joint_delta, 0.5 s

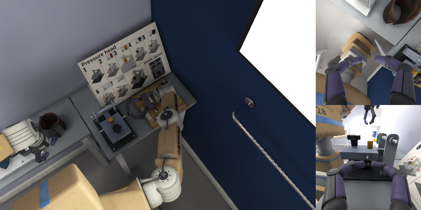R joints 66 33 -103 19 -13 113 134, 433 -280 904, -18 98 0, 98 18 0, 12, tips 0 -15 130, 0 13 131. L joints 126 3 -99 89 -84 34 -50, 367 75 1025, 0 0 -100, 70 -71 0, 27, tips 0 22 130, 0 -21 131. Torso joints 448. Base. Camera -68 -207 2080, 37 -17 -91, -42 -91 0

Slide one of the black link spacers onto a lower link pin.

R503517502549488469489488t500505497i500492495 L500500500500500500500501t500500500i500500500
